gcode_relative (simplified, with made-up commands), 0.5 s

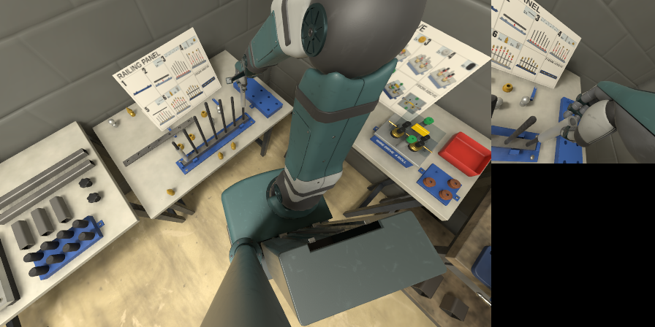R 524 16 254, -1 0 -100, 100 0 -1, 12, tips 14 33 124, 24 60 125, 6 60 125. Base. Camera -6 157 814, 35 -10 -93, -28 -96 0

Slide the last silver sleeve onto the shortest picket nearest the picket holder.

G91 G1 X-0.7 Y-0.2 Z-86.4 A0.0 B0.0 C0.0 S0.6
